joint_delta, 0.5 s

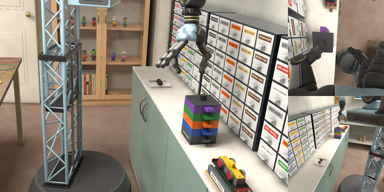R joints 21 47 -19 115 17 9 115, 551 -412 315, 6 -26 -96, -96 -29 2, 75, tips 0 -50 176, 30 124 157, 0 48 178, -30 125 157. Torso joints 841. Camera 435 -1727 674, -4 94 -35, 100 7 6

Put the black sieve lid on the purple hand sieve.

done
